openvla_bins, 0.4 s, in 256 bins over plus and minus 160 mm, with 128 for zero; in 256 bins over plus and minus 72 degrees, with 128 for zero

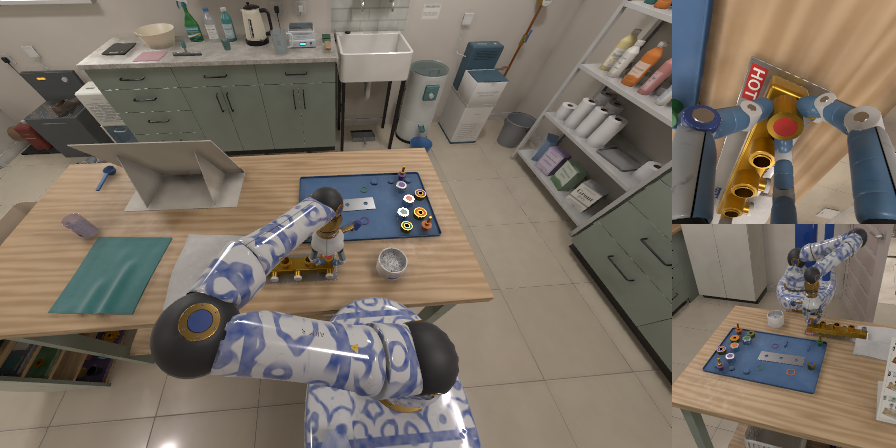R -22 103 730, -1 59 81, -4 81 -59, 24, tips 0 -19 145, 18 11 146, -18 10 146. Base. Head -4 54. Camera 1588, 0 -59 -81

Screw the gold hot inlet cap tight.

128 127 127 128 108 101 52 128 117 132 142 136 135 113 136 135 128 128 128 128 128
